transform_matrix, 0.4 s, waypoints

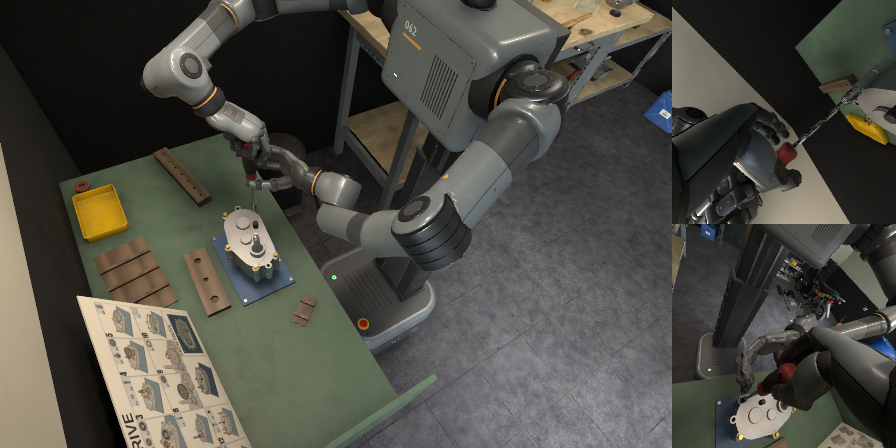R 470 -114 1151, -1 0 -100, -76 65 0, 24, tips 16 27 123, 25 67 124, 6 67 124, -13 41 61. L 468 -112 1084, 94 -35 -1, 35 93 14, 52, tips 17 -12 123, 27 -81 125, 6 -81 124, -16 -81 121. Base. Camera 682 495 1807, -36 -45 -82, -86 50 10
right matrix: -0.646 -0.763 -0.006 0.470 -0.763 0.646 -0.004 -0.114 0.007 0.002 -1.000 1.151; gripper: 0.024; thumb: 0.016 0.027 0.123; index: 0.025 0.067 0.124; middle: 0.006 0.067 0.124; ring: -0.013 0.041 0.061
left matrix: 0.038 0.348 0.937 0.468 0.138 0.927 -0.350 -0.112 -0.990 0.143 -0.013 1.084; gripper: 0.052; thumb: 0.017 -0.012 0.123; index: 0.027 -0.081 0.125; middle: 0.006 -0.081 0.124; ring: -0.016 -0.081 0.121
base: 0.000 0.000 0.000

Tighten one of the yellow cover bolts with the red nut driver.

right matrix: -0.742 -0.670 -0.004 0.470 -0.670 0.742 0.005 -0.113 0.000 0.007 -1.000 1.151; gripper: 0.009; thumb: 0.021 0.062 0.109; index: 0.024 0.049 0.118; middle: 0.006 0.050 0.117; ring: -0.013 0.042 0.057
left matrix: 0.038 0.347 0.937 0.468 0.138 0.927 -0.349 -0.112 -0.990 0.142 -0.013 1.084; index: 0.026 -0.081 0.124
